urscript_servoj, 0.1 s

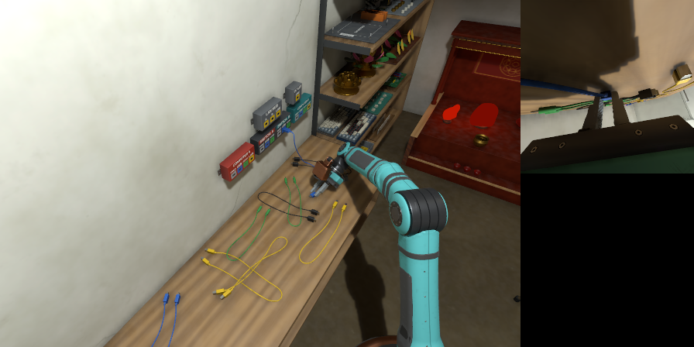R joints 42 27 90 46 92 -127, 721 -379 16, 21 77 -60, -96 27 0, 17. Camera 213 449 1037, 52 -51 -68, -73 -68 -6
servoj([0.7326, 0.4778, 1.5711, 0.8004, 1.6109, -2.2211])
rq_move(216)

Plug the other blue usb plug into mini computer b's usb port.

servoj([0.7338, 0.4601, 1.5650, 0.8022, 1.5977, -2.1951])
rq_move(255)
